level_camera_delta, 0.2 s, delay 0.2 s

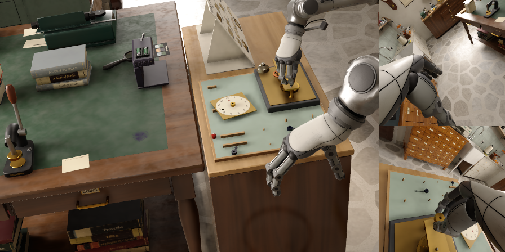R 209 1056 1600, 0 100 0, -57 0 -82, 17, tips 16 34 135, 26 66 135, 7 67 135, -11 46 60. L 128 738 783, 0 100 0, 100 0 9, 104, tips 9 10 133, 25 -112 135, 6 -113 135, -11 -113 131. Base. Camera 1172, -8 60 79, 99 13 0

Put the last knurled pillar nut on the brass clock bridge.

R501509506500500500485t498512496i499496498m499494498r500499500 L500500500500500500500 B500500500
